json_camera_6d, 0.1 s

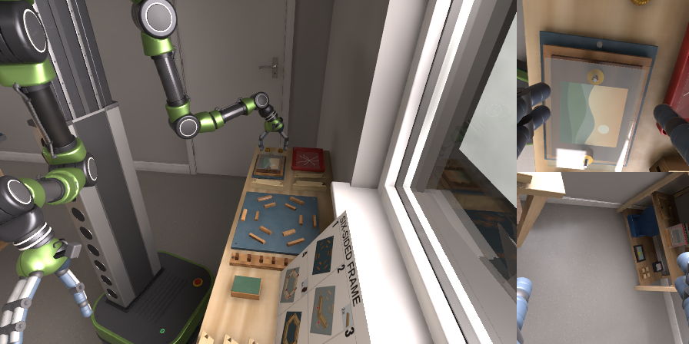R -371 272 524, 28 94 -21, -24 -14 -96, 126, tips 0 -75 146, 12 74 147, -12 74 147. L 72 -118 1386, 0 85 53, 99 5 -9, 94, tips 0 56 146, 12 -55 147, -12 -56 147. Base. Camera 722, 0 -85 -53
{"right": {"position": [-0.371, 0.272, 0.524], "rotation": [0.930, -0.318, -0.185, -0.239, -0.141, -0.961], "gripper": 0.126, "thumb": [0.000, -0.075, 0.146], "index": [0.012, 0.074, 0.147], "middle": [-0.012, 0.074, 0.147]}, "left": {"position": [0.072, -0.118, 1.386], "rotation": [0.102, -0.528, 0.843, 0.995, 0.054, -0.086], "gripper": 0.094, "thumb": [0.000, 0.056, 0.146], "index": [0.012, -0.055, 0.147], "middle": [-0.012, -0.056, 0.147]}, "base": [0.000, 0.000, 0.000]}

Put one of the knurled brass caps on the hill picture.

{"right": {"position": [-0.371, 0.272, 0.524], "rotation": [0.930, -0.318, -0.185, -0.239, -0.141, -0.961], "gripper": 0.126, "thumb": [0.000, -0.075, 0.146], "index": [0.012, 0.074, 0.147], "middle": [-0.012, 0.074, 0.147]}, "left": {"position": [0.098, -0.151, 1.437], "rotation": [0.015, -0.531, 0.847, 1.000, 0.008, -0.012], "gripper": 0.074, "thumb": [0.000, 0.045, 0.146], "index": [0.012, -0.044, 0.147], "middle": [-0.012, -0.045, 0.147]}, "base": [0.000, 0.000, 0.000]}
